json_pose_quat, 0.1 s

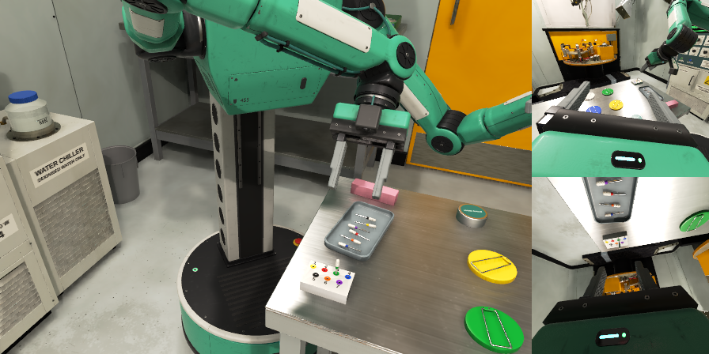R 569 -48 981, 50 -49 -72, 71 71 1, 55. L 600 335 1061, 30 -95 -7, -94 -28 -20, 110. Camera 984 -355 1295, -80 31 -51, 37 93 0
{"right": {"position": [0.569, -0.048, 0.981], "rotation": [0.349, 0.355, 0.856, -0.141], "gripper": 0.055}, "left": {"position": [0.600, 0.335, 1.061], "rotation": [0.346, 0.543, -0.489, 0.588], "gripper": 0.110}}

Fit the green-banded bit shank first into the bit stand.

{"right": {"position": [0.566, -0.046, 0.989], "rotation": [0.347, 0.356, 0.856, -0.142]}, "left": {"position": [0.601, 0.335, 1.061], "rotation": [0.345, 0.544, -0.489, 0.588]}}
